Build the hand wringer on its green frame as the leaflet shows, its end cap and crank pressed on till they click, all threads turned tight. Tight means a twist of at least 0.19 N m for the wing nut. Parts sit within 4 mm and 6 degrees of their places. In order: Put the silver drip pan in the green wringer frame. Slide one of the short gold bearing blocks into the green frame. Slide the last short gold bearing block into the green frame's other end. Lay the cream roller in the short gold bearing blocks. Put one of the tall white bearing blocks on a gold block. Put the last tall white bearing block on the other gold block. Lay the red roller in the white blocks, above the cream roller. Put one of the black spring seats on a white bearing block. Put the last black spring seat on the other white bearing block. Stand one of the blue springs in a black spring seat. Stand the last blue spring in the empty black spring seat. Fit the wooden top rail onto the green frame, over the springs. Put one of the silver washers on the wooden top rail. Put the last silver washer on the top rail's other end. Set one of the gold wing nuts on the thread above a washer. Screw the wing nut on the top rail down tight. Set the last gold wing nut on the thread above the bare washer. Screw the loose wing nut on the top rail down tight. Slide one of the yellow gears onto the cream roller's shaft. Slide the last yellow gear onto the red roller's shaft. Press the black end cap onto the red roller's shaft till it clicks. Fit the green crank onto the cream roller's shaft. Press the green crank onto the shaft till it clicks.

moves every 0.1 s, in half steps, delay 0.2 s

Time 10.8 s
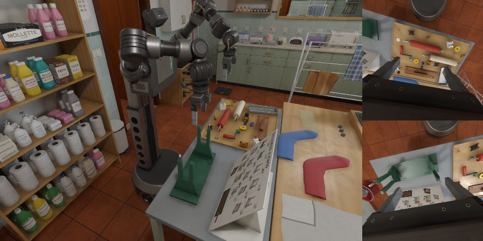C534 R516618437500600500540500591110e455538433 L564607532500600500540500592110e533517590

hold
R500496500 L500496500
R500486500e500486500 L500486500e500486500
R500470500e500470500 L500470500e500470500
R500454502e500456500 L500456500e500456500
R498444502e500450502 L498444502e498450502
R500444502e500448502 L500444502e496450502
R500446500e500450502 L500444502e496450502
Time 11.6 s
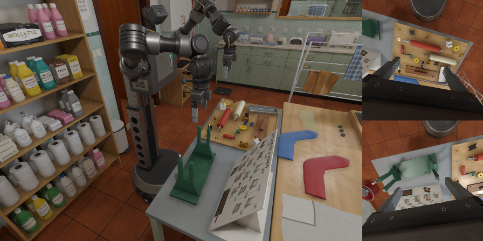C534 R516612437500600500540500591110e455530433 L564601531500600500540500591110e532510591

R500452500e500452500 L500452500e498454500
R500452500e500452500 L500452500e500454500
R500454500e500454500 L500456500e502454500
R500456502e500454500 L500456500e502454500
R500454502e500454500 L500456500e500454500
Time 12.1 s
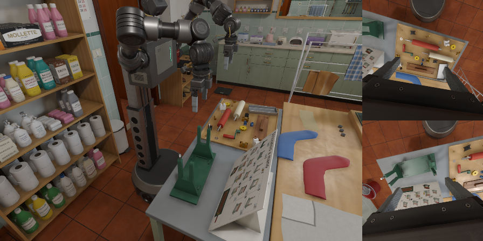C534 R516599437500600500540500591110e455519433 L564588532500600500540500591110e532499591

R500456500e500456500 L500456500e500454500
R500454500e500456500 L500454502e500454500
R500458500e500456498 L500456502e502454500
R500466500e502458496 L500464500e506456499
R500480500 L500480500
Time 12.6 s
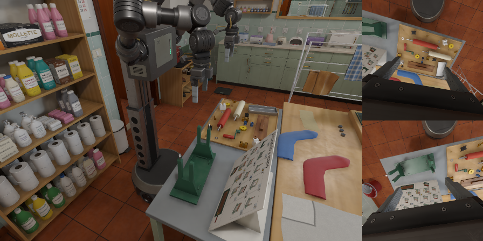C534 R516588437500600500540500591110e455508433 L564577532500600500540500591110e532488591

L500494500
hold
hold
hold
hold
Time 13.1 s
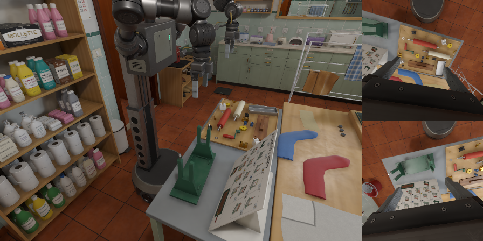C534 R516585437500600500540500591110e455505433 L564574532500600500540500591110e533484590

B500500499
B500500494
B500500486
B500500475
R496500498 B500500465
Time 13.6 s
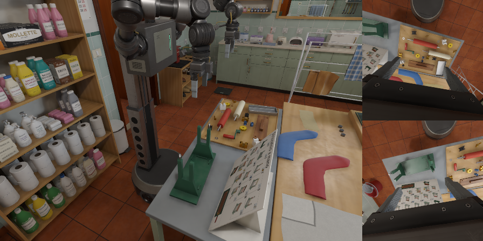C534 R514585436500600500542500591110e453504433 L564574530500600500542500591110e533484589

R494500497 L494498495 B500500455
B500500447
B500500439
R498500500 B500500432
R498498500 L500500500 B500500426
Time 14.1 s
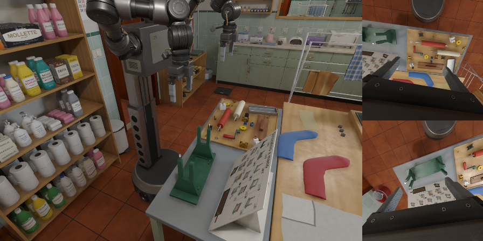C534 R490585425500600500556500583110e429504432 L554574510500600500556500583110e534484573

B500500422
B500500419
R496500502 L496498500 B500500416
B500500414
B500500413
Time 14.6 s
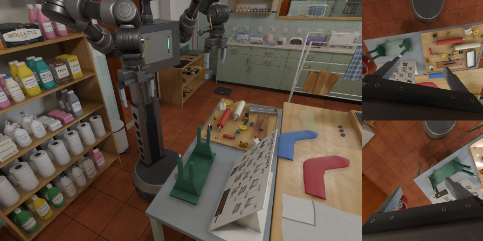C534 R446585417500600500577500564110e390505440 L531574480500600500577500564110e529485547

B500500416
B500500419
B500500421
B500500427
L502500502 B500500433
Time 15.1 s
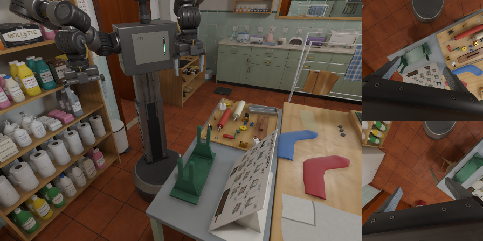C534 R399585422500600500592500538110e352505461 L499574457500600500592500538110e517485521

R504498500 B500500440
B500500448
L504500500 B500500457
L506500501 B500500465
R504500500 B500500475
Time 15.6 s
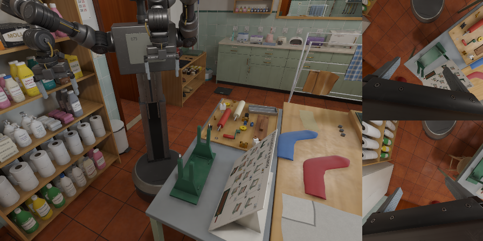C534 R368585433500600500598500519110e331505481 L473574447500600500598500519110e504484507

R504500498 B500500486
L504500500 B502500495
B512500500
R504500498 B527500501
B542500501
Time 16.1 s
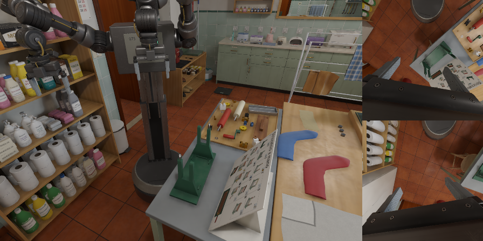C534 R362585436500600500599500514110e327505485 L468573445500600500599500514110e501484502

B552500501
B555500501
B555500500
B547500500
B536500500
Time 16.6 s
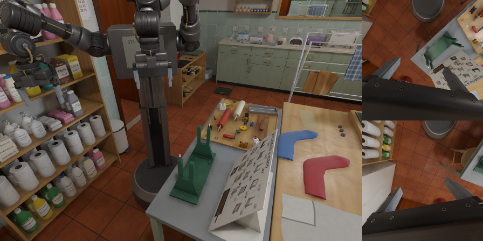C534 R366586409500600501599500514110e330505460 L472575418500600501599500514110e505484477

B519500500
B506500505
B500500518
R501494508 L501494510 B499500536
B499500552
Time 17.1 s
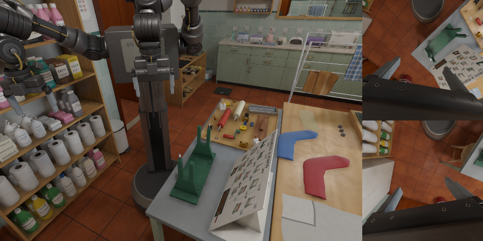C534 R370585399500600500599500516110e333505448 L475574411500600500599500516110e508484469

R511500493 L513504495 B500500564
R511502493 B500500570
B500500570
B500500565
B500500554
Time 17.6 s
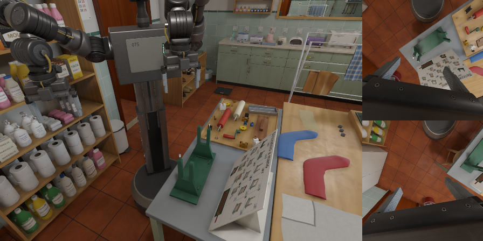C534 R403585386500600500593500537110e356505426 L504574420500600500593500537110e522484485

B500500539
L494498497 B500500521
R496502498
R494502497 L494500495
hold
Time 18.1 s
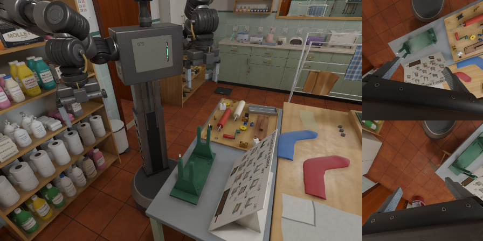C534 R422585383500600500588500548110e371504416 L517574429500600500588500548110e528484495

hold
L502500502
hold
hold
hold
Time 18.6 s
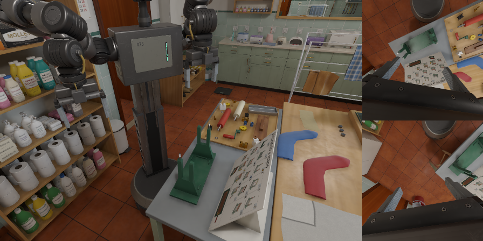C534 R421585383500600500588500548110e370505417 L516574429500600500588500548110e528484494

hold
hold
R497500506500498500500 L504500504500498500500
R485500526500488500500 L524508523500482500500
R468504553500476500500 L549520544500464500500
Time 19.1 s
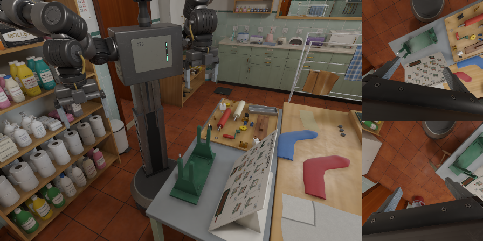C534 R420585383500600500588500548110e370505417 L516574428500600500588500548110e528484494

R448518585500460500500 L575536571500442500500
R436532606500450500500e406522532 L589548588500430500500e622516546
R431544615500446500500e404532534 L600556598500420500500e653542549
R435546610500450500500e414538531 L606560598500418500500e661564554
R450542589502458500500e433536523 L608564595500418500500e652576559
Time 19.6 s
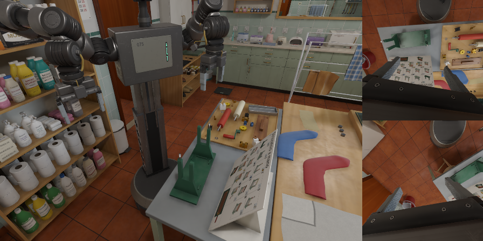C534 R408591402500600499568500573110e352509423 L533583444500600500557500582110e551487503

R461534564502468502500 L610566593502418500500e639584568
R478518536 L607564590502420500500e619580574
R490508515502494500500 L609566591502418498500e609586583
L607564590500420498500
L609566591500420498500
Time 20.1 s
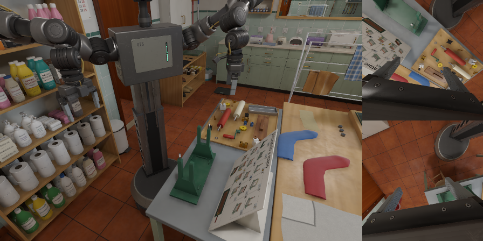C534 R400597416500600500550500587110e341514426 L559598467499600500492500600110e583506520

L606566592500422500500
L602566596500422500500
L600566600500420500500e542564609
L598564599500422498500
L596566599502422498500
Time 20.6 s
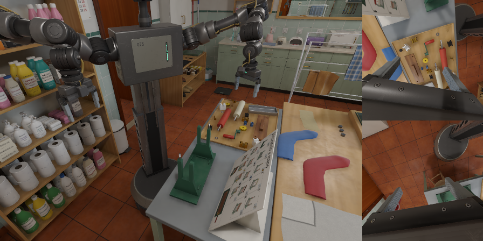C534 R400597416500600500550500587110e341515426 L584614489499600500432500573110e599524545

L598568599502420498500
L598568597500418500500e511584604
L600568596500420498500
L602568596500420498500
L602568596500420498500e492562568
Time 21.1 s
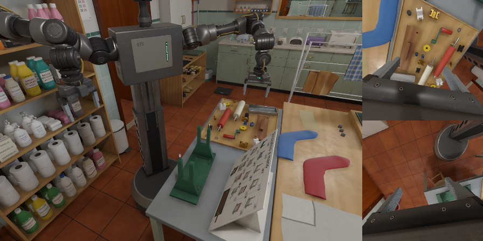C534 R400597416500600500550500587110e341515426 L608630513499600500401499515110e602542570

L602568594500420498500e492556555
L602568594500420498500e494548540
L604568592500422498500e498536520
L603568590500422498500e502530502
L603570590500422498500
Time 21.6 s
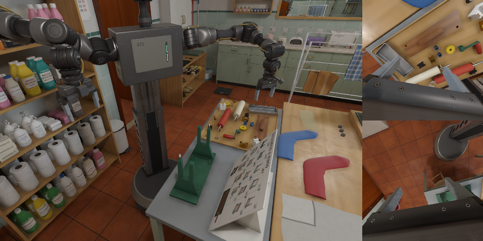C534 R400597416500600500550500587110e341515426 L632647536499600500413499450110e601554582

L603568588500422498500
L599568584498426498500
L590564574498434496500
L572556558500448496500
L552544540500462498500e499574434
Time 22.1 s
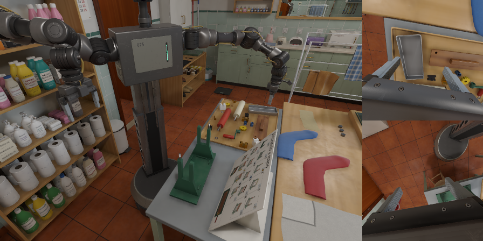C534 R400597416500600500550500587110e341515426 L655664558499600500460500409110e603563572

L528526517500480498500e497554455
hold
hold
hold
hold
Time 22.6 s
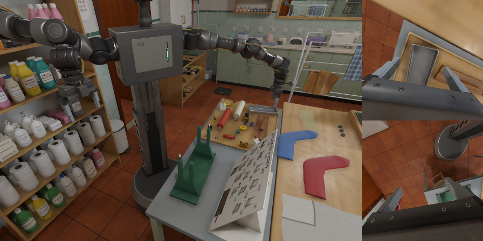C534 R400597416500600500550500587110e341515426 L662670564500600501476500403110e602573563

hold
hold
L502502498
hold
L500500498
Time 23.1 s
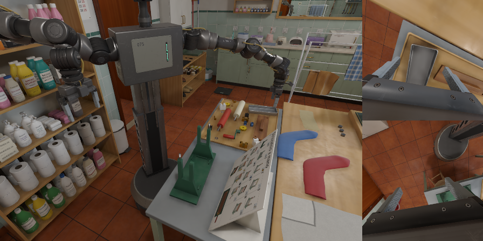C534 R400597416500600500550500587110e341515426 L662670563500600500476500403110e603573563

hold
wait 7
L498498502
hold
hold
hold
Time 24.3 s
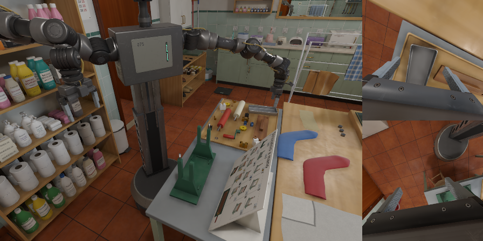C534 R400597416500600500550500587110e341515426 L662670563500600500476500403110e603573563

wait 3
L477506507
L452512515
L431518520498498500500
L428524518
L440540513
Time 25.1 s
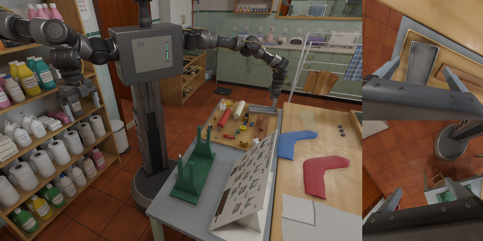C534 R400597415500600500550500587110e341515426 L656671565500600501476501403110e602568575

L463556508
L484566502
L496564500
L500550500
L500534502
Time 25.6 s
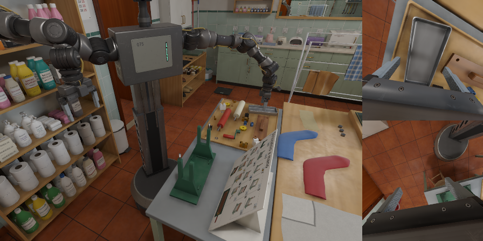C534 R400597416500600500550500587110e341515426 L646683567500600500477500403110e600572578

L498516502
hold
hold
L502498500500500500493
hold
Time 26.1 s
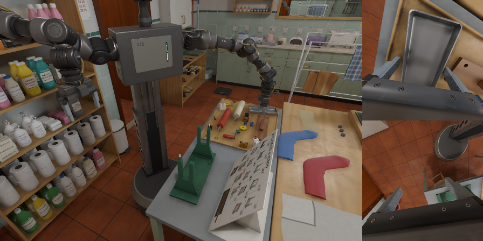C534 R400597416500600500550500587110e341515426 L646689567500600500477500403110e600575576

L500500500500500500493
L498500500500500500493
hold
L500500500500500500493
hold
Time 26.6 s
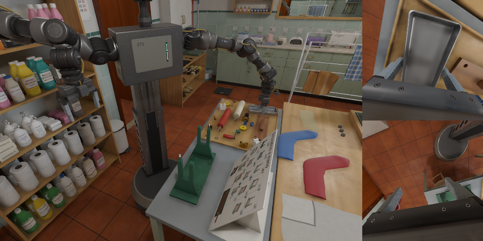C534 R400597416500600500550500587110e341515426 L646689567500600500477500403096e600575576

L500500500500500500493
hold
hold
hold
hold
L502472500
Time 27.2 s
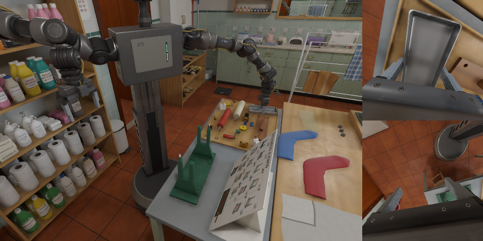C534 R400597416500600500550500587110e341515426 L646689567500600500477500403090e600575576

L500440500
L491410493498504500500
L472400483498508500500
L444400460500518500500
L418408441500528500500
R498500500 L402420425500534502500
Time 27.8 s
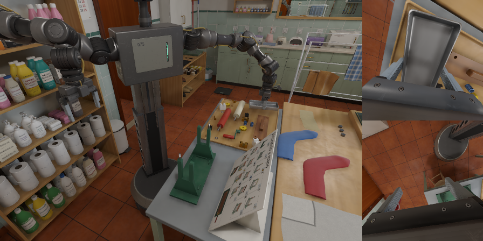C534 R400597416500600500550500587110e341515426 L643673565501600499473499404090e598562589

L394426418500536502500
L395432412500538502500
L398434406500540500500
L407438397500542502500
L420440388500544502500
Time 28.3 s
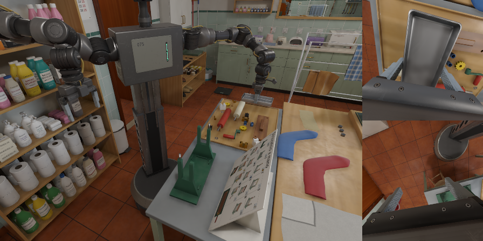C534 R400597416500600500550500587110e341515426 L620654547501600499447500415090e595558595

Re500500500 L431442376500544502500e534494409
L438446370500542500500
Re500500500 L438450366500540500500e532478375
L432456368500538500500e523462366
L426460371500536500500e514444357
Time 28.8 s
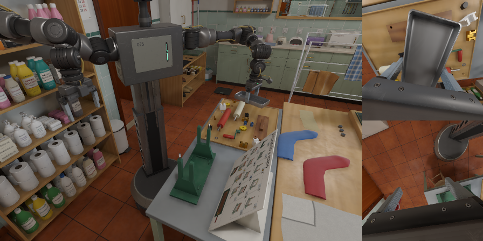C534 R400597416500600500550500587110e341514426 L603641519501600499421500438090e602556575

L419462376500534500500e501424351
L412464388500532500500e488428358
L408464391500530500500e477442361
L397468398500530502500e470462368
L390472403500530502500e460466369
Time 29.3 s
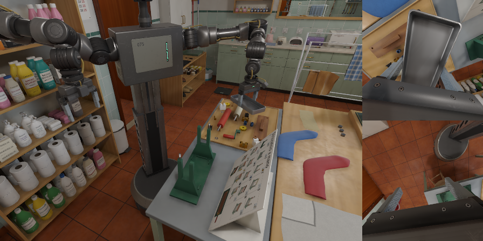C534 R400597416500600500550500587110e341514426 L584632490501600500407500464090e602541540

L381472408498530502500e444450369
L378474418498528500500e436454374
L372472425498530500500e427464379
L364474435500530500500e422476385
L363478444500532500500e419478394
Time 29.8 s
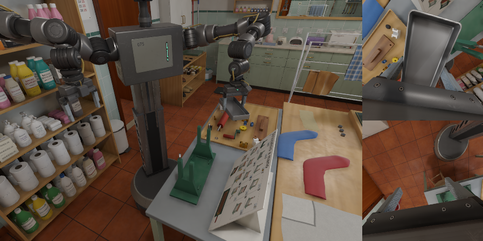C534 R400597416500600500550500587110e341514426 L557626468500600499401500487090e589532509

L362480454500534500500e412478402
L357482466500536502500e404482407
L356484478500536500500e401486414
L364494497500538500500e406494427
L380506513500536500500e416500440
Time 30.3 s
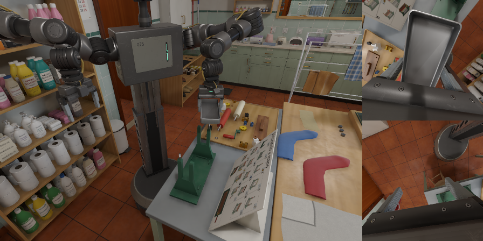C534 R400597416500600500550500587110e341514426 L524621456500600500401500515090e567527485

L414522517500528502500e435516454
L446532514500518502500e457524467
L479526508e482520484
hold
L502500500
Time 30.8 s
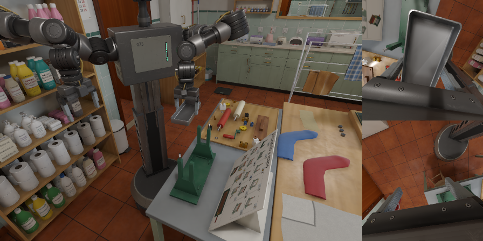C534 R400597416500600500550500587110e341514426 L501625458500600500407500538090e553530474

hold
hold
hold
hold
hold
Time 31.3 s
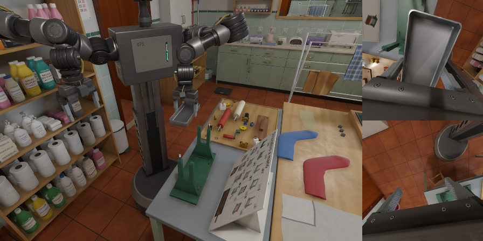C534 R400597416500600500550500587110e341514426 L501626458500600499407500538090e553530474

hold
hold
hold
hold
L509498475
L516498445
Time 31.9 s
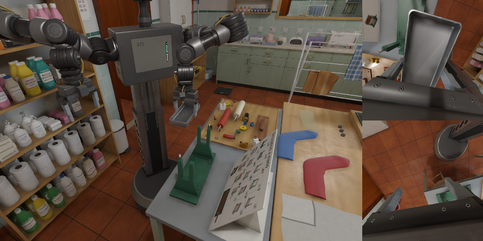C534 R400597416500600500550500587110e341514426 L501626458500600499407500538090e553530474

L525498418
L527498406
L529498399
L530500397
L529508401
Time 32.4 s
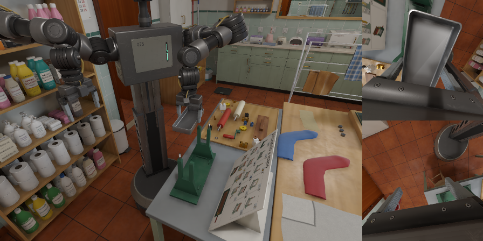C534 R400597416500600500550500587110e341514426 L506626440500600500407500538090e551532473

L526522408498502498500
L522556432496502498500
L513586457494500495500
L506608481492500495500e480568482
L501614492492500495500
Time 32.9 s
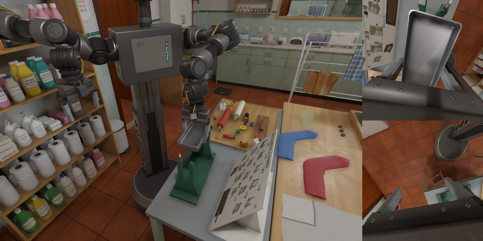C534 R400597416500600500550500587110e341514426 L512636421501600499408501538090e543540467

L500614500494500495500
L498614500494500495500
L498614500495500493500
L498612498494500495500
L498600500494500495500e483594506
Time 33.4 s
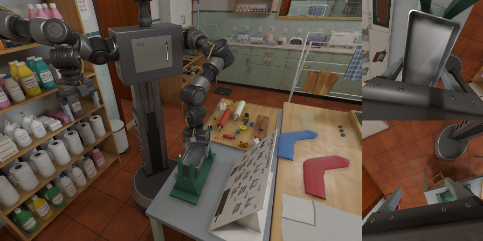C534 R400597416500600500550500587110e341515426 L512663419505600495408507538090e538559464

L500584502494500495500e491592511
L498560504
L500540504
L500518504
L501508510
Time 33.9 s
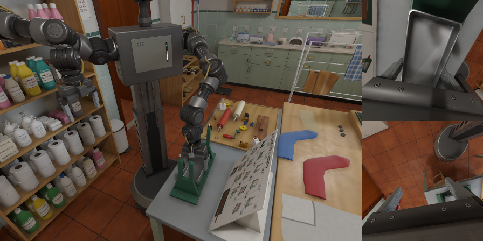C534 R400597416500600500550500587110e341515426 L513682419508599492408511538090e534577466

L503502508502500500500
L502502504504498498500e494512501
L500502500506498497500e484518502
L496504500
L494502501504500498500
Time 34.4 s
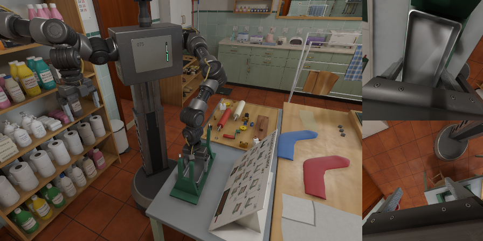C534 R400597416500600500550500587110e341515426 L513684420509599494408511538090e534580466

L492502503502500502500
L494502501503500506500
L498504500503500510500
L500506500505500513500
L502508498505500513500
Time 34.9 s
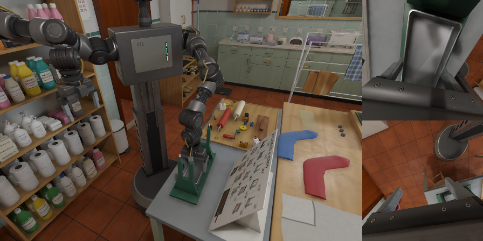C534 R400597416500600500550500587110e341515426 L512685420506600497408507538090e532582466

L502506498503500508500
L500500498
hold
hold
L500500500500500500514
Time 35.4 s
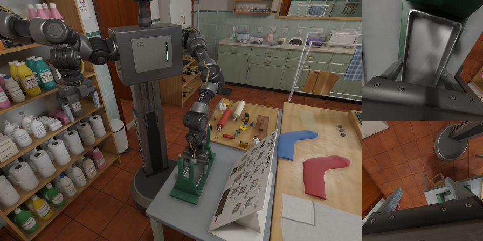C534 R400597416500600500550500587110e341515426 L512686420500600500408501538090e533583467

L500500500
hold
hold
hold
hold
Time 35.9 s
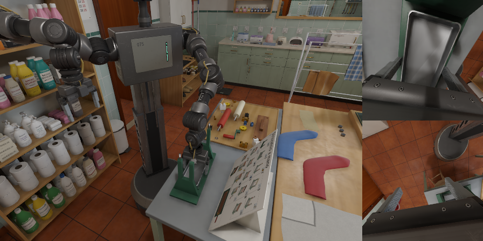C534 R400597416500600500550500587110e341515426 L512686420500600500408501538104e532583467

L500486500
L500464500
L500430500
L500402502
L502374502
L500358502
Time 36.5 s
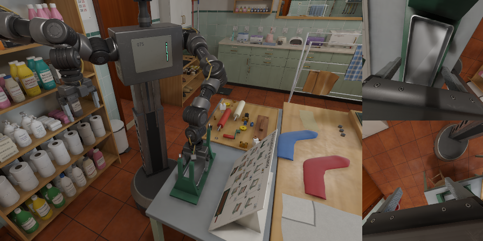C534 R400597416500600500550500587110e341515426 L512675420500600499408501538104e538575466

L500348502
L500346502e516376504
L505350509e513366510
L515362524e524372523
L534384552e552394540
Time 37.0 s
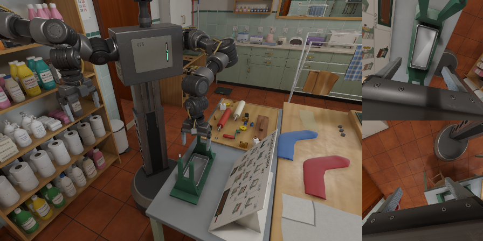C534 R400597416500600500550500587110e341515427 L512640420501600499408501538104e545548467

L559416587e582410561
L578440611e604430580
L589452625e610444593
L571464605
L538480559
